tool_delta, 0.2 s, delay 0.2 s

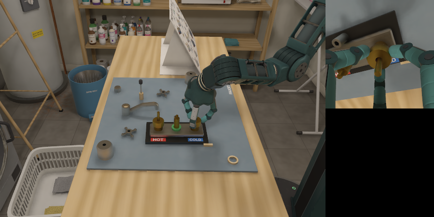R 115 607 752, -6 100 6, 64 9 -76, 33, tips 0 -25 151, 21 12 151, -22 13 152. Base. Camera 680, 0 60 80, 100 -1 0

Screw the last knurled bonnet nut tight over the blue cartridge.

R500499500501506567485t500509496i488493494m515491493 B500500500
